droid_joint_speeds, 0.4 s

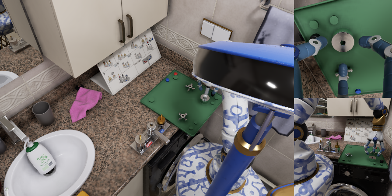R joints -4 30 -23 108 16 45 -111, 491 -106 68, 0 0 -100, 12 99 0, 60, tips 0 -38 146, 33 19 147, -33 19 146. Torso joints 569. Base. Camera -260 428 1071, 61 -17 -77, -26 -97 1

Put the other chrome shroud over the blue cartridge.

[0.07, 0.15, 0.08, 0.03, 0.07, -0.18, -0.05, 0.59, 0.000, 0.003, 0.000, -0.003, -0.001, 0.000, 0.003, -0.001, 0.000, 0.000, 0.000, 0.000, 0.000]
